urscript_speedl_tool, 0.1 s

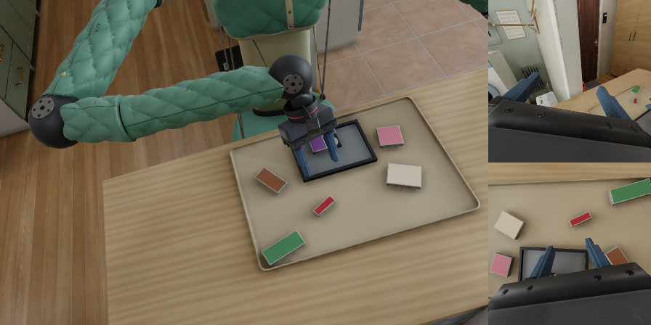R 42 758 463, 22 87 -44, -89 0 -46, 59. L 465 463 571, -19 7 -98, -91 36 20, 110. Camera 831, -14 84 53, 99 17 0

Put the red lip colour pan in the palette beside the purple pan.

speedl(in_tool([0.114, 0.085, 0.088, 0.24, 0.04, -0.28]), a=5) # right
rq_move(99) # right
speedl(in_tool([-0.002, -0.003, -0.001, 0.00, 0.00, 0.00]), a=5) # left
rq_move(0) # left
